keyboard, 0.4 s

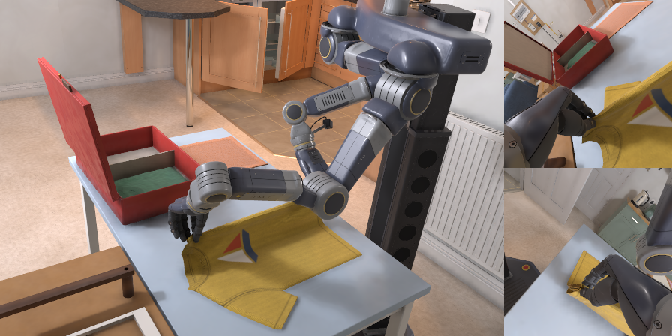R 222 685 1119, 0 100 1, 54 0 -84, 0, tips 15 38 125, 20 51 126, 6 49 126, -12 47 122, -28 49 109. L -94 687 919, 0 100 0, 53 0 -85, 0, tips 16 -38 125, 21 -53 126, 3 -51 125, -12 -47 122, -28 -49 109. Base. Camera 776, 3 48 88, 100 -6 0

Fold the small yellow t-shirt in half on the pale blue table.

R> d1 r2 s1 L> d1 r2 s2
